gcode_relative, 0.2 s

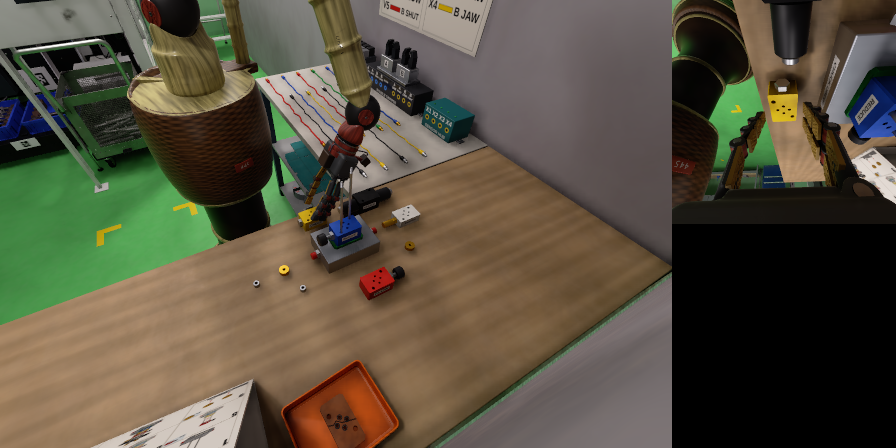R 465 55 63, -14 -48 -87, 96 -28 0, 61. Base. Camera 937 -314 650, -48 46 -74, 69 72 0

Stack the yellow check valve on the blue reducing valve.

G91 G1 X0.7 Y-0.4 Z-19.3 A0.0 B0.1 C0.0 S34.4
